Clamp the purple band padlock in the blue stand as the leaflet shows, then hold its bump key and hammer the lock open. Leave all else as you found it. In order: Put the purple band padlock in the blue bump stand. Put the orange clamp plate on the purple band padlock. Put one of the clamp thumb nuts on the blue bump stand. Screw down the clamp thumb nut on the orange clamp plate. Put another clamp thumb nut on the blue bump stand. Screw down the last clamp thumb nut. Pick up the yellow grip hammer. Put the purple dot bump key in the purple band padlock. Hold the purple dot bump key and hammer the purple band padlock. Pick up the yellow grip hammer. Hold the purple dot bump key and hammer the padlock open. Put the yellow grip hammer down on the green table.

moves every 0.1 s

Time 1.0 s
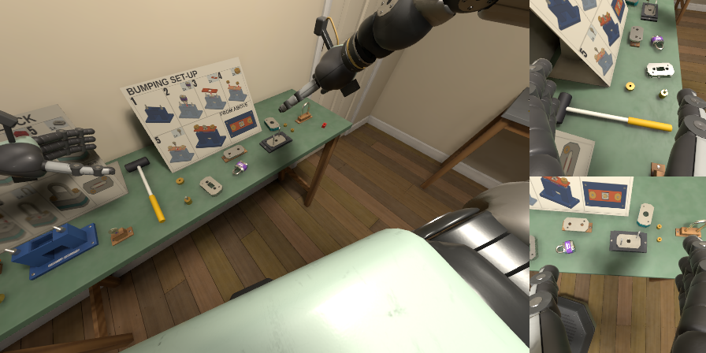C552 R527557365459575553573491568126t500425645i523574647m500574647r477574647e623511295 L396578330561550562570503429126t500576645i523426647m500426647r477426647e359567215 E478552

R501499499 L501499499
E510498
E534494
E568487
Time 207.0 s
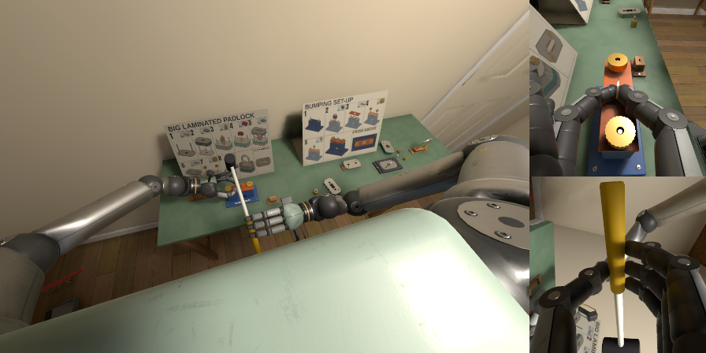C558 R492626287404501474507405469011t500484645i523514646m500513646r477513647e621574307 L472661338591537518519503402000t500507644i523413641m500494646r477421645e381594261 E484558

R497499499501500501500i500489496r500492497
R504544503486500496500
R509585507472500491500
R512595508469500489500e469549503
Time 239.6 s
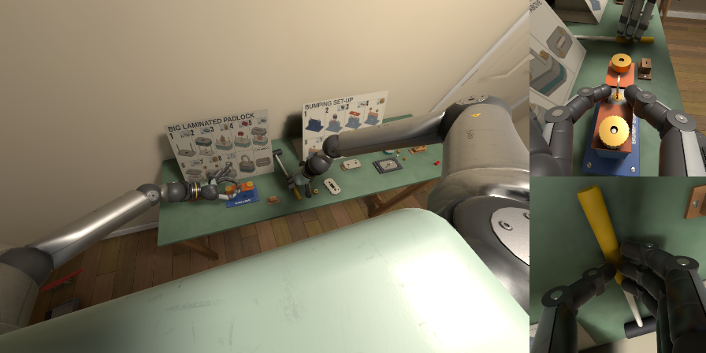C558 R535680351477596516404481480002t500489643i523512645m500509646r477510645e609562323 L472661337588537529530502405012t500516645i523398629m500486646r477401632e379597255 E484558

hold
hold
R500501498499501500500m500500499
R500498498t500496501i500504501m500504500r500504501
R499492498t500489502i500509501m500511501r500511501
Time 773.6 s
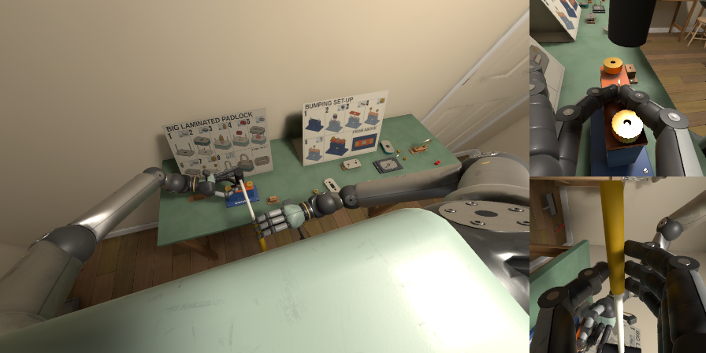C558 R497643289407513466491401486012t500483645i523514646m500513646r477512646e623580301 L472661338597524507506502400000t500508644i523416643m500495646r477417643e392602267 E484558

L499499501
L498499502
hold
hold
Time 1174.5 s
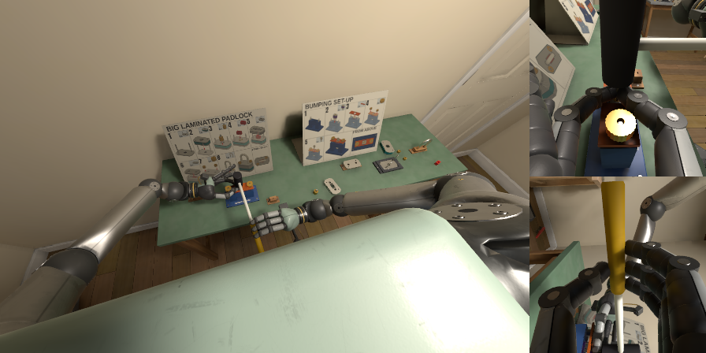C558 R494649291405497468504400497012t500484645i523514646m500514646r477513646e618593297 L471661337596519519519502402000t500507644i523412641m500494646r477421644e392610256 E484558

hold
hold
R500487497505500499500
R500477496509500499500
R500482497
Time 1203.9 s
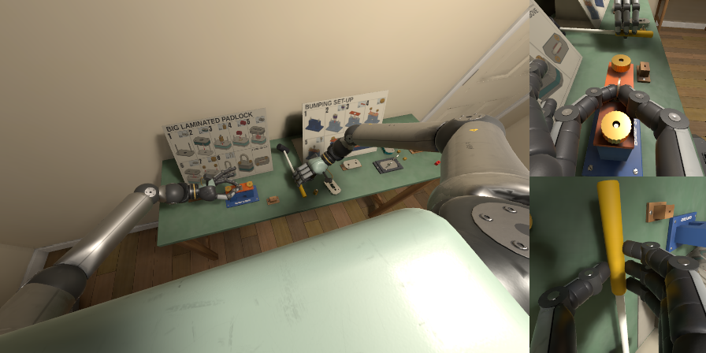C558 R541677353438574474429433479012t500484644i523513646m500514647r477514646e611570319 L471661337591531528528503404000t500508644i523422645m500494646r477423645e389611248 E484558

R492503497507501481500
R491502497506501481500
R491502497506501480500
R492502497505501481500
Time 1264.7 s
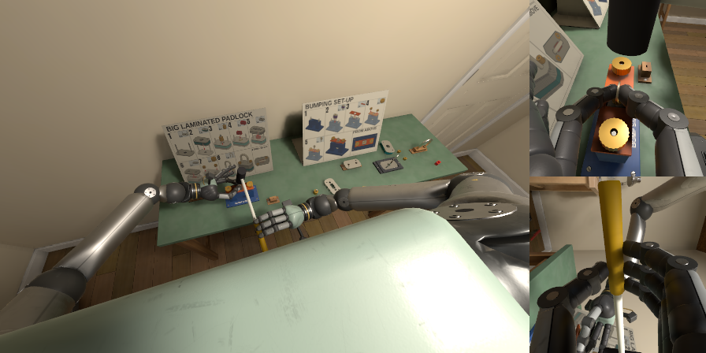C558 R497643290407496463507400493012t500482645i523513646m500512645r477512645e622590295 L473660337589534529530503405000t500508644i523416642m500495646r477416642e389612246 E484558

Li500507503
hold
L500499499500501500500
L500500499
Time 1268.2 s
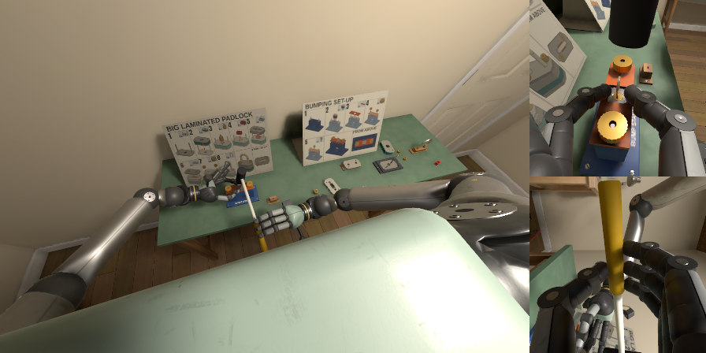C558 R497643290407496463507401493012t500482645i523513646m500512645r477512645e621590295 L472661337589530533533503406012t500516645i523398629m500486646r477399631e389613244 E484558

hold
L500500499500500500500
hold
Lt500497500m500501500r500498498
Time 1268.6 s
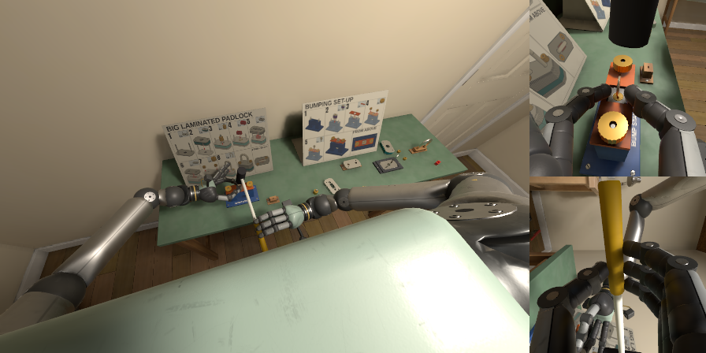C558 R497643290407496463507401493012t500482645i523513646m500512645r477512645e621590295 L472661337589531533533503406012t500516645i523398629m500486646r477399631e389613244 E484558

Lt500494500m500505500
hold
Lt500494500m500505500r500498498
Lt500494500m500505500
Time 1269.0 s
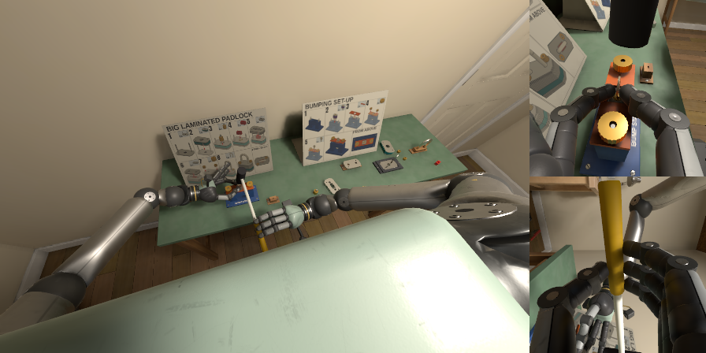C558 R497643290407496463507401493012t500482645i523513646m500512645r477512645e621590295 L472661337589531533533503406001t500510645i523398629m500491647r477400631e389613244 E484558

Lm500505500
Lt500498499m500501499
L500499499t500496497i500502502m500506497r500499499
Lt500494497i500506505m500508496r500503502
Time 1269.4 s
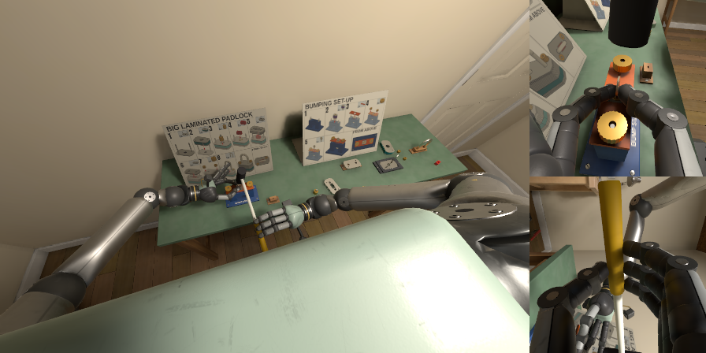C558 R497643290407496463507401493012t500482645i523513646m500512645r477512645e621590295 L472661337589531533533503406000t500508645i523398630m500492646r477400632e389613244 E484558

Lr500505504
Li500506505m500508497r500505504
Li500506505r500503502
Li500507505
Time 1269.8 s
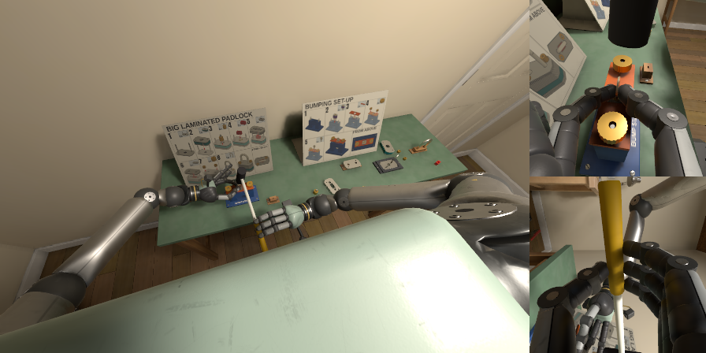C558 R497643290407496463507401493012t500482645i523513646m500512645r477512645e621590295 L472661337589531533533503406000t500508645i523406636m500493646r477409639e389613244 E484558

L500499499500502500500i500506504
L499499501500509500500
L499499503500515500500i500504502r500497498
L499499503500511500500i500504502
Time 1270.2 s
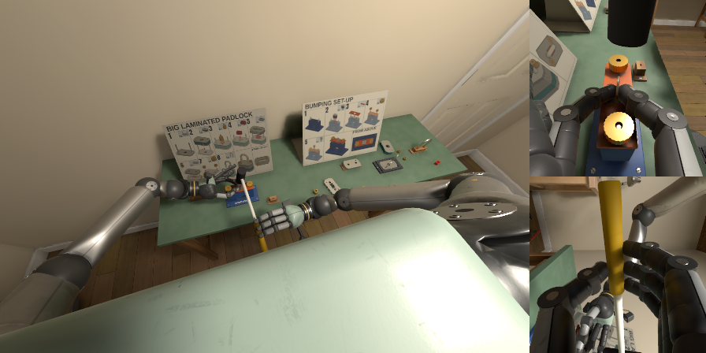C558 R497643290407496463507400493012t500482645i523513646m500512645r477512645e621590295 L472661338593531520519503402000t500509645i523412640m500493646r477411640e390610253 E484558

Li500504502r500497498
Li500505502m500506497
hold
Rt500522489m500491497 L500499500500501500500
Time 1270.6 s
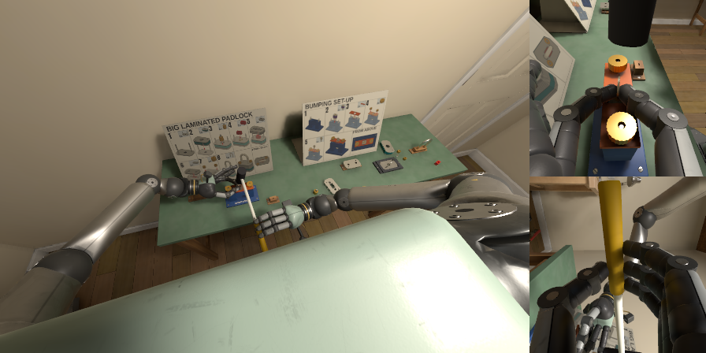C558 R497643290407496463507401493012t500482645i523513646m500512645r477512645e621590295 L472661338593531518518503402000t500509645i523418643m500493646r477410639e390609256 E484558

L500499500500502500500
L499499501500503500500
hold
hold
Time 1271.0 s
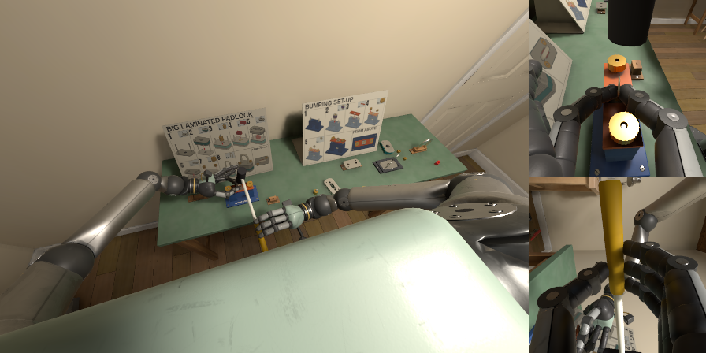C558 R497643290407496463507401493012t500483645i523513646m500513646r477512645e621590295 L472661338594531515515503401000t500509645i523418643m500494646r477410639e391607258 E484558

hold
R498477496509501499500
R493454494517502499500e516469502
R481441493521503502500
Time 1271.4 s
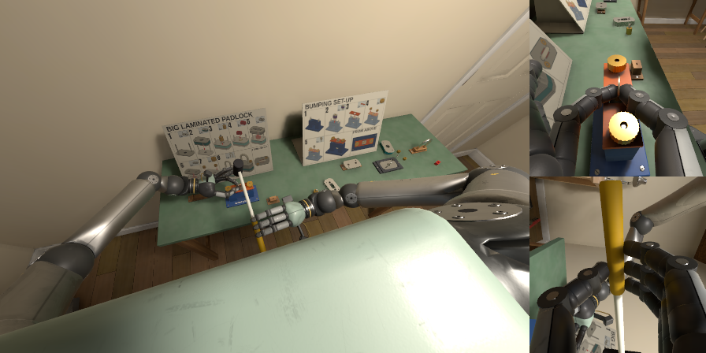C558 R495631288406502465506403477012t500483644i523513647m500513646r477512645e625584295 L471661338594531515515503401000t500509645i523418643m500494646r477410639e391607259 E484558

R471443493520502505500
R480479494508500503500
R496523498493499498500
R512562506480498493500 L500499500
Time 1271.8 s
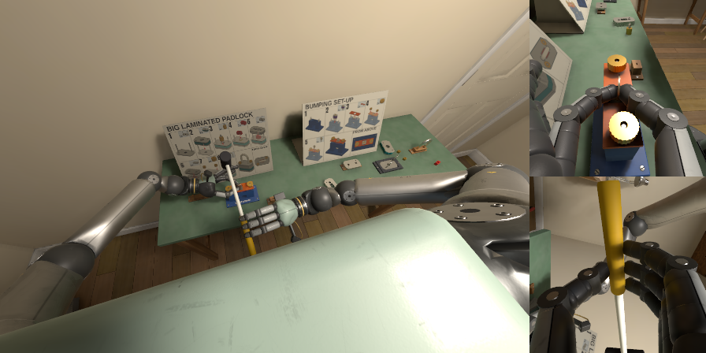C558 R489628287406503465506404474012t500483644i523513647m500513646r477513646e624584297 L472661338594531515515503401000t500509646i523418643m500494646r477410639e391607259 E484558

R521585512472497491500
R524593514470497490500
R522544509486499495500
R519468500510502503500t500521491m500489496r500486495e523470497
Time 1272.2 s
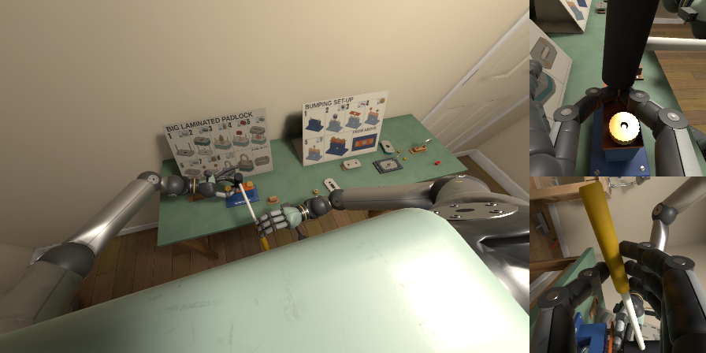C558 R499653292407501462499400501012t500484644i523511646m500513646r477516647e617595296 L472661338594531515515503401000t500510646i523418643m500494646r477410639e391607258 E484558

R517418493526503508500t500520491i500493497m500488495r500481492
R507440491519502506500i500487494r500488495 Lt500492497m500504499
R488502493499500499500
R481534497489499497500
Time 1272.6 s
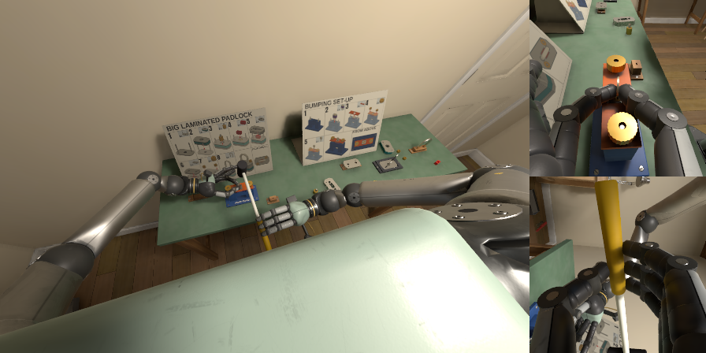C558 R498639290407503464502401487012t500483644i523513646m500513646r477513646e626582295 L471661338594531515515503401000t500508645i523418643m500493647r477410639e390607259 E484558

R488523499493499498500 Lm500506497
hold
R500499497
Lm500505498
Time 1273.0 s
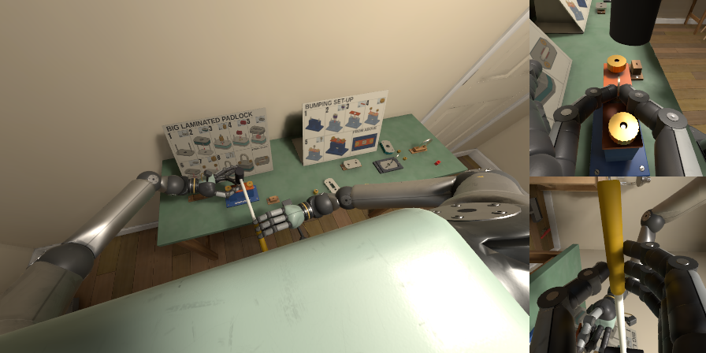C558 R497643289407503464501400491012t500483644i523513646m500513646r477512646e623587296 L472661338594531515515503401000t500509646i523418643m500493646r477410639e391607258 E484558

R498487497504501502500
R494464495511502505500
R487440494518503508500
R480423496525503510500
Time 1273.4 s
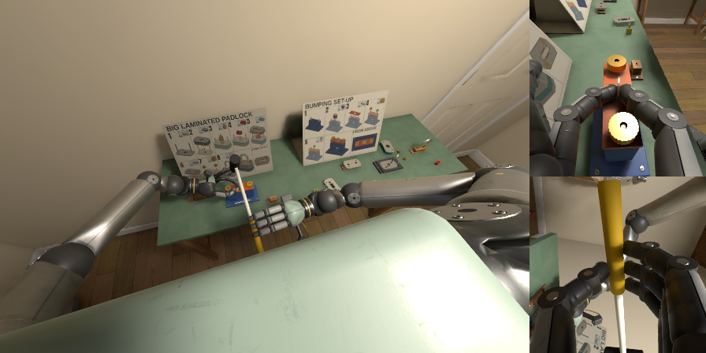C558 R493624288406501467508404472012t500483644i523513646m500513646r477512646e626582295 L472661338594531515515503401000t500509646i523418643m500493646r477410639e391607258 E484558

R483452496516502506500
R495515496495500499500
R507567501478498493500i500489496e483528504
R512586508472497491500e476535506
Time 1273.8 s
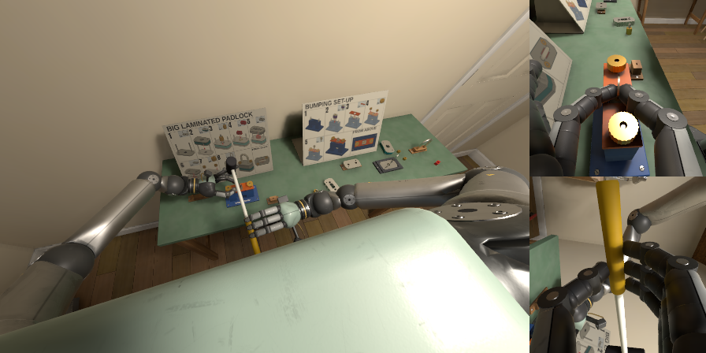C558 R492635288406501466505402483012t500483644i523513646m500513646r477513646e624585296 L472661338594531515515503401000t500509646i523418643m500493646r477410639e391608259 E484558

R513590512472497490500
R514581511475497491500
R513511503497500499500
R514444495518502505500i500495498r500479491
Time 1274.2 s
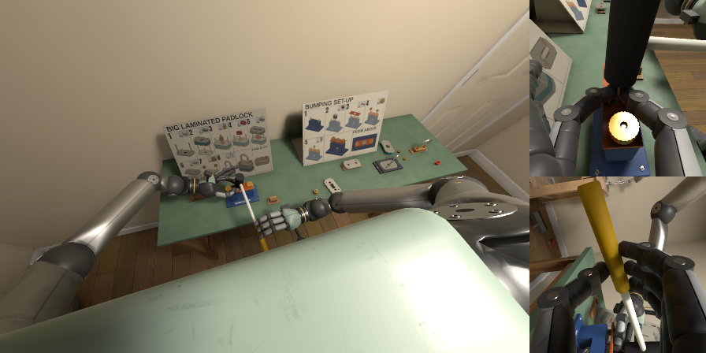C558 R498652291407500464500400502012t500483644i523511646m500513646r477515646e617596296 L472661338594531515515503401000t500509646i523418643m500494646r477410639e391607258 E484558

R513416491526503507500
R500458491512502503500i500488495r500489496
R486514495495500498500
R485528498491498498500
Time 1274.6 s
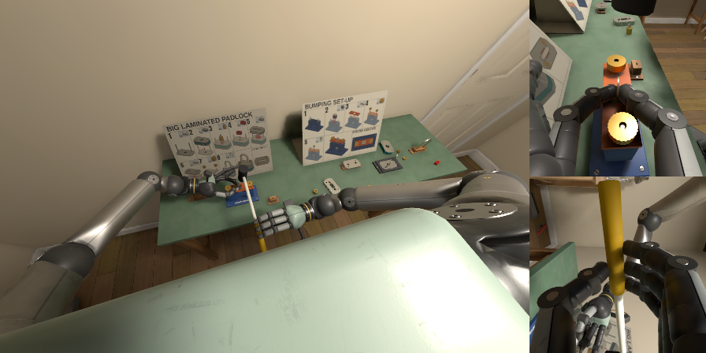C558 R496642289406501465502400491012t500483644i523513646m500513646r477512646e624586295 L471661338594531515515503401000t500509646i523418643m500493646r477410639e391607259 E484558

R493511500
R499501499500500500500
hold
R501497498501500500500
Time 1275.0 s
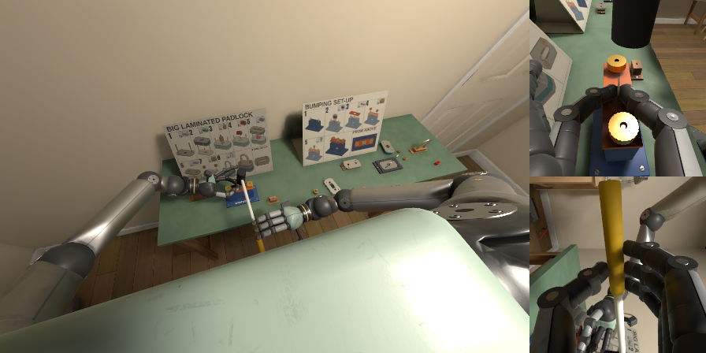C558 R496643288406501465502400493012t500483644i523513646m500513646r477512646e622589295 L472661338594531515515503401000t500509646i523418643m500494646r477410639e391607259 E484558

R500478498508499503500
R498455498517498507500
R490436498523499508500e512472505
R482434497522501508500e509476506
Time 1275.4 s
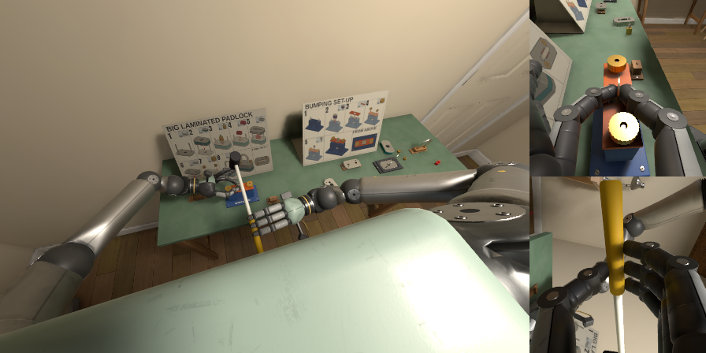C558 R493622288407502464511406468012t500483644i523513646m500513646r477512646e626581296 L472661338594531515515503401000t500509646i523418643m500494646r477410639e391607259 E484558

R489481497506500503500
R501542498487498496500
R509577504475497492500
R511585510472497491500
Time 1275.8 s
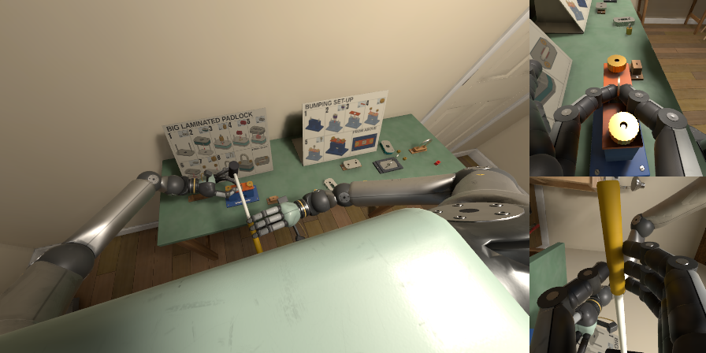C558 R494640289408500461505401489012t500483644i523513646m500513646r477512646e622587297 L472661338594531515515503401000t500509646i523418643m500494646r477410639e391607259 E484558

R512587513472497490500
R513565510480498492500
R517499502501500499500t500520491i500492497r500483493 Lt500492496m500504498
R521437495520502506500i500498500m500487495r500475490e540451494
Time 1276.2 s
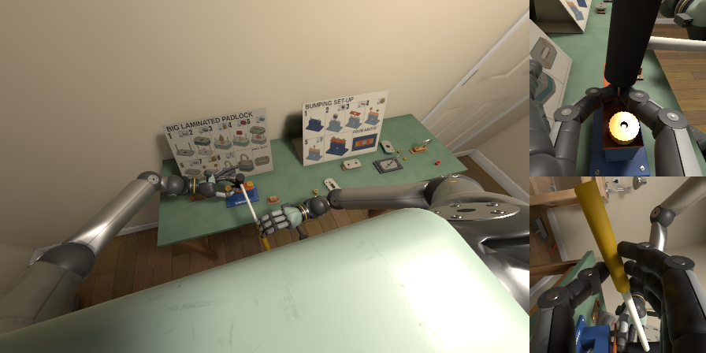C558 R500653292409498460501400502012t500483644i523511645m500513646r477515647e616596297 L472661338594531515515503401000t500509646i523418643m500494646r477410639e391607258 E484558

R520417491526503508500e545438490
R499459490512502504500i500488495m500489495r500489495e517475496
R477509492496500499500t500521491i500485494r500493497
R477523496492499498500
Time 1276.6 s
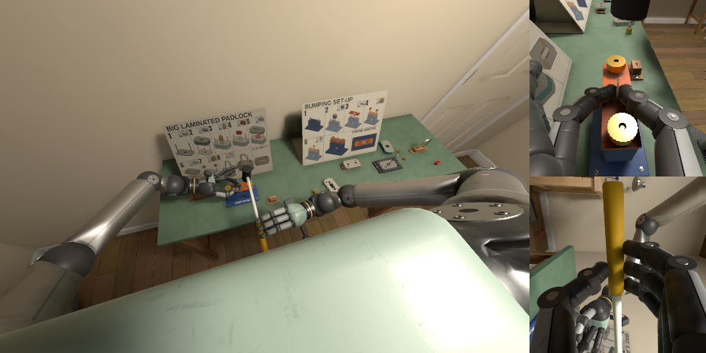C558 R498642289408500461504401491012t500483645i523513647m500512646r477511645e623586297 L471661338594531515515503401000t500508645i523418643m500493646r477410639e391607259 E484558

R489511499
hold
hold
hold
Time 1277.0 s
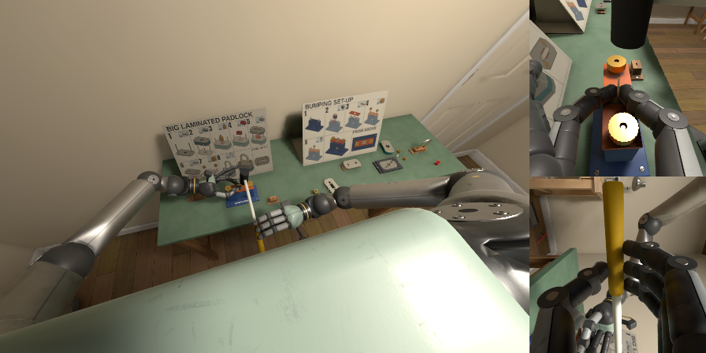C558 R497643289408500461504400492012t500483645i523513647m500512646r477511645e621589297 L472661338594531515515503401000t500509645i523418643m500493646r477410639e391607259 E484558

hold
L500499498500493500500
L500499495500486500500
L499499496501489500500
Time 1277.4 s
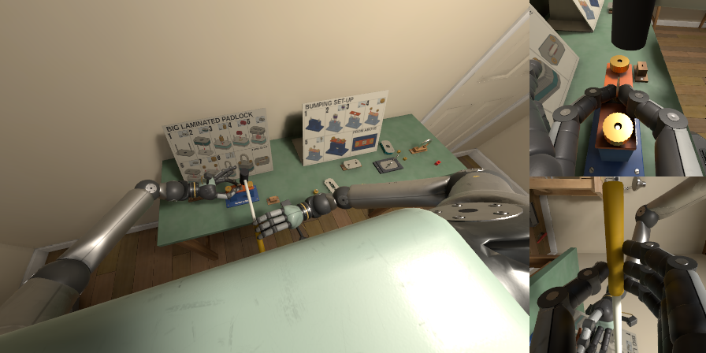C558 R497643289408500461504400492012t500483645i523513647m500512646r477511645e621589297 L472661337592531526526503404000t500508645i523418643m500492646r477409639e390611250 E484558

L499499497
L500499499500499500500m500507498
hold
hold
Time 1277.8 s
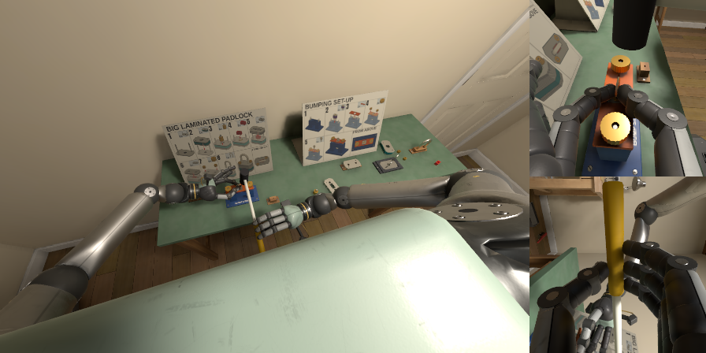C558 R497643289408500461504400492012t500483645i523513647m500512646r477511645e621589297 L472661337591531528528503404000t500507645i523418643m500492647r477409639e389612247 E484558

hold
R509499501
R520499504
R529499506
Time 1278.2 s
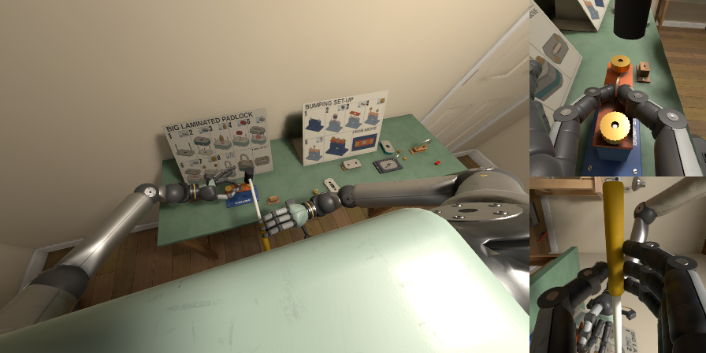C558 R503643290408500461504400492012t500483645i523513647m500512646r477511645e623586296 L472661337591531528528503404000t500507645i523418643m500492647r477409639e389612247 E484558

R533499508
R538502512501499500500
R541504517501498499500
R541506522500498498500
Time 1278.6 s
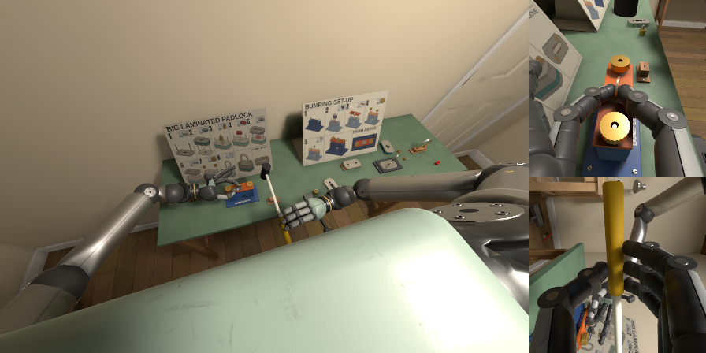C558 R520645297408501460502400492012t500483645i523513647m500512646r477511645e628579294 L472661337591531528528503404000t500507645i523418643m500492647r477409639e389612248 E484558

R540508524500498497500
R540510525500497497500
R540510526500497497500
R540510526501497497500
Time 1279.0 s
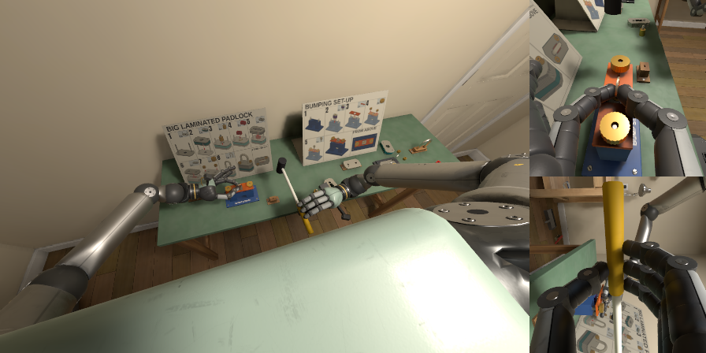C558 R538649308410505457498400493012t500483645i523513647m500512646r477511645e628575296 L472661337591531528528503404000t500507645i523418643m500492647r477409639e389612247 E484558

R538510525501497498500
R535510528500498498500 Lt500495498m500508496
R529510533498499497500
R516510540497500497500
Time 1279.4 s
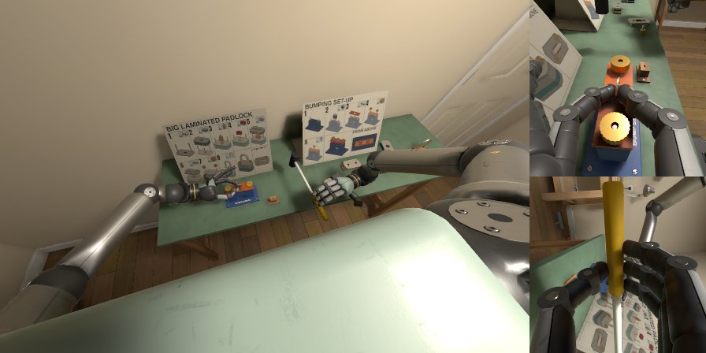C558 R552654322411508455494400495012t500483645i523513647m500512646r477511645e622575305 L472661337591531528528503404000t500507645i523418643m500492647r477409639e389612247 E484558

R502510545496501498500
R494509547495502498500e465516528
R491509546495503498500
R491510545495503498500
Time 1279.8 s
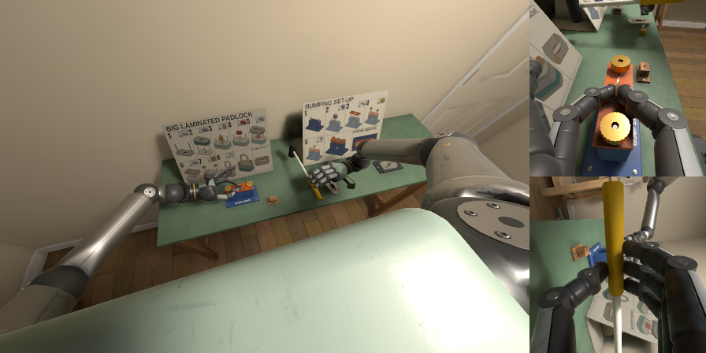C558 R551658343410507458491400503012t500483645i523513647m500512646r477511645e608581317 L472661337591531528528503404000t500508645i523418643m500492647r477409639e389612247 E484558

R490511544496503496500
R489515532500501490500
R489518516505500485500
R491517505508499483500
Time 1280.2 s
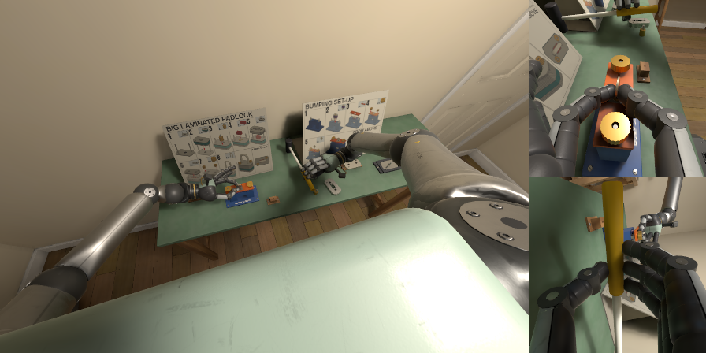C558 R547665355411522459475403502012t500482645i523513647m500512646r477511645e595585323 L472661337591531528528503404000t500508645i523418643m500492647r477409639e389612247 E484558

R493514498510499483500
R493511496512499483500
R493509496512498483500
R492508496511498482500
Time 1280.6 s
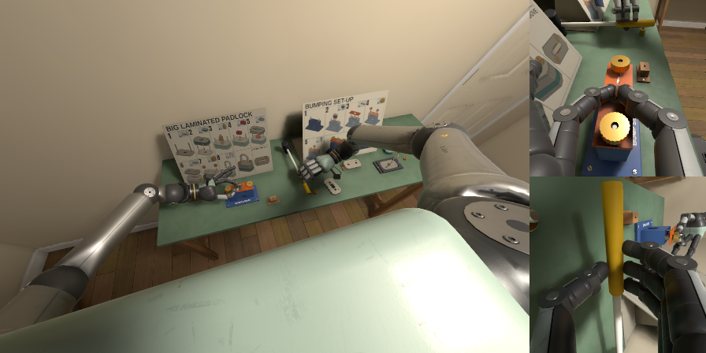C558 R544671354422550463452413487012t500482645i523513646m500512646r477511645e603578322 L472661337591531528528503404000t500508645i523418643m500492647r477409639e389612247 E484558

R492507496511499482500
R492506497511500482500
R492505497510500482500
R492505497509501482500
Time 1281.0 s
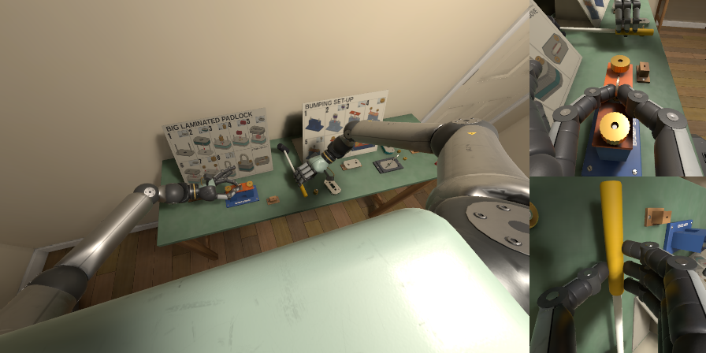C558 R541675353439574471431432475012t500482645i523513646m500512646r477512645e610573318 L472661337591531528528503404000t500508645i523418643m500492647r477409639e389612247 E484558

R492505497508501481500
R492504497507501481500
R491502497507501481500
R491502496506501481500
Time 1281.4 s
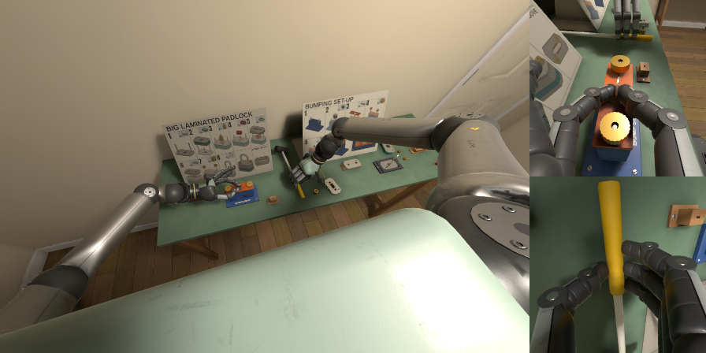C558 R538677352462590480414458471012t500482645i523512646m500512646r477512645e610570320 L472661337591531528528503404000t500508645i523418643m500492647r477409639e389612247 E484558

R492502497505501481500e479496517
R493503497504501482500
R493501498503501483500
R494501497502500485500
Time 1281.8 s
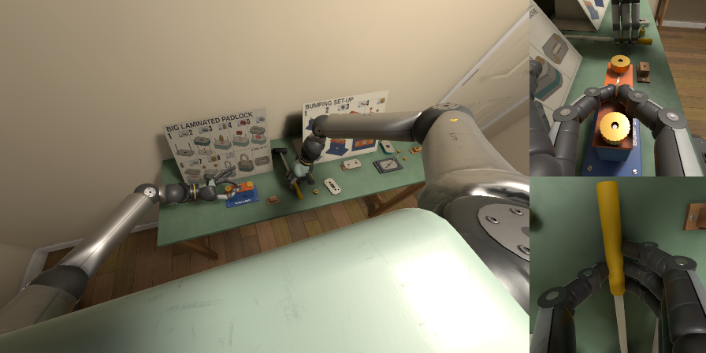C558 R536679352487598486406483470012t500483645i523512646m500512646r477512646e601569327 L472661337591531528528503404000t500508645i523418643m500492647r477409639e389612247 E484558

R495500497502500487500
R497500498502501489500
R497500498502500490500
R497500498501500492500
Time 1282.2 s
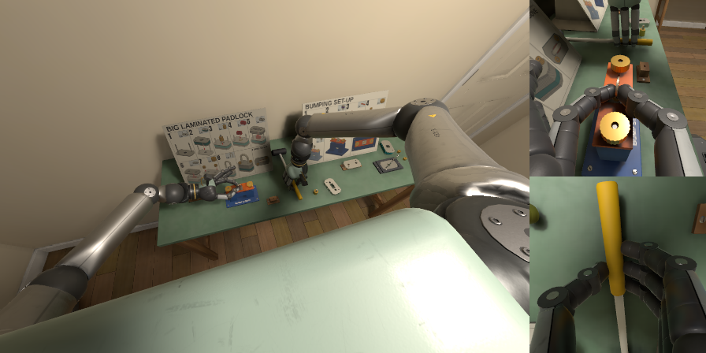C558 R535679351503599489405499470012t500483645i523512646m500512646r477512646e591570331 L472661337591531528528503404000t500508645i523418643m500492647r477409639e389612247 E484558

R498500499501500494500
R499499499
R500499499500500499500
hold
hold
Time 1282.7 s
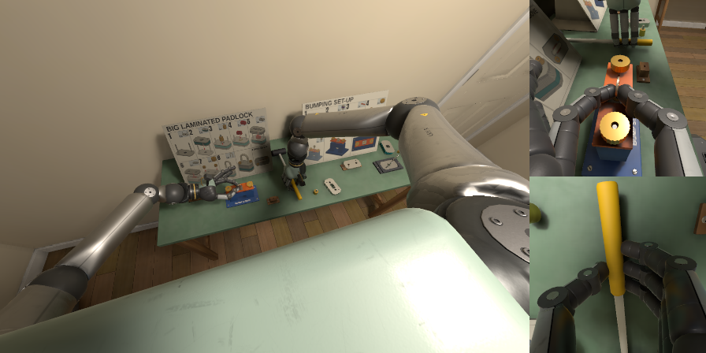C558 R535680351507599489405503470012t500483645i523512646m500512646r477512646e587570333 L472661337591531528528503404000t500508645i523418643m500492647r477409639e389612247 E484558

hold
hold
R500499498
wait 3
R499500498500501498500
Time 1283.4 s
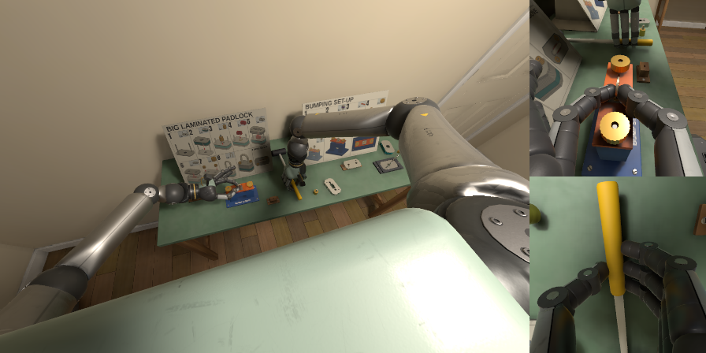C558 R535680351507599489405503470012t500483645i523512646m500512646r477512646e588571333 L472661337591531528528503404000t500508645i523418643m500492647r477409639e389612247 E484558

R499501499501502496500
R498502499502503493500 Lt500496498m500509496
R499503499503503492500
R498503499503503492500e477500507
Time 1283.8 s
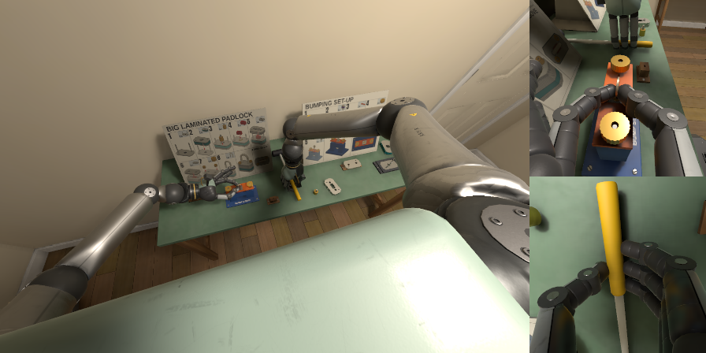C558 R534681351515598492404512474012t500483645i523512646m500513646r477513646e582572335 L472661337591531528528503404000t500508645i523418643m500492647r477409639e389612247 E484558

R499502499503503493500
R499501500503502494500e480497506
R500501499501501495500
hold
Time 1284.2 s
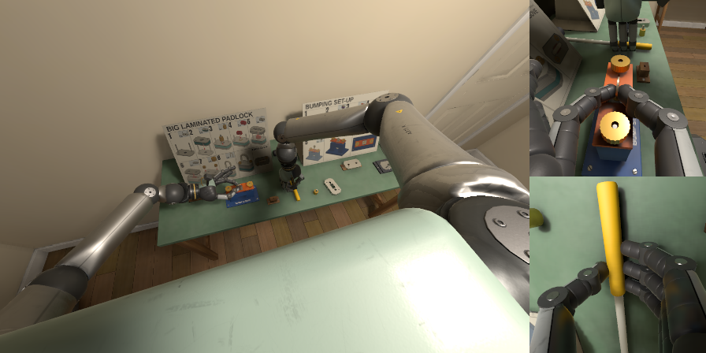C558 R534682352524597495405522477012t500483645i523512646m500512646r477512645e575571337 L472661337591531528528503404000t500508645i523418643m500493646r477409639e390612247 E484558

R501500499500501499500
R501500499
hold
R501500499500500500500t500516493i500491496m500492497r500493498
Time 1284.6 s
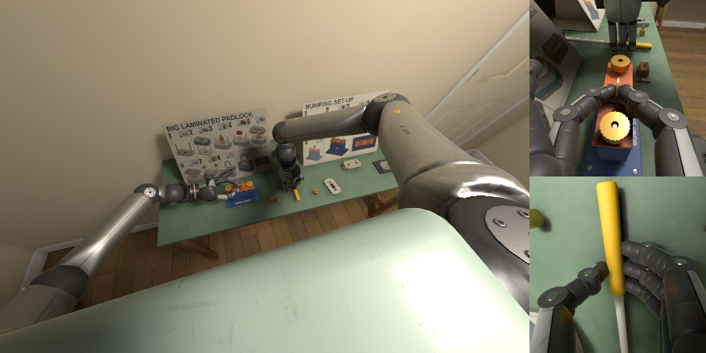C558 R534681352524597495405522478012t500483645i523512646m500512646r477512645e574571337 L472661337591531528528503404000t500508645i523418643m500493646r477409639e389612247 E484558

Rt500506498i500497499m500497499r500497499
Rt500499500i500501500m500501500r500501500
hold
R500500499i500501500m500501500r500501500
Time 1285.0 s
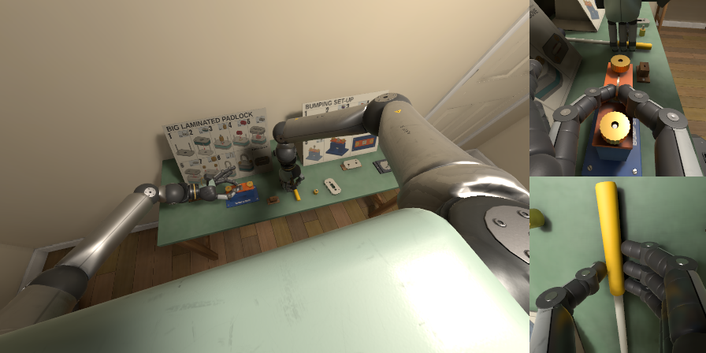C558 R534682352524597495405522478016t500480645i523513646m500514646r477513645e574571337 L472661337591531528528503404000t500508645i523418643m500493646r477409639e389612247 E484558

Rt500500499i500501500m500501500r500502500
Rt500498499i500503500m500503500r500504501
Rt500494499i500509500m500508500r500510501
Rt500492499i500510500m500509500r500513502
Rt500495500m500507501r500515503
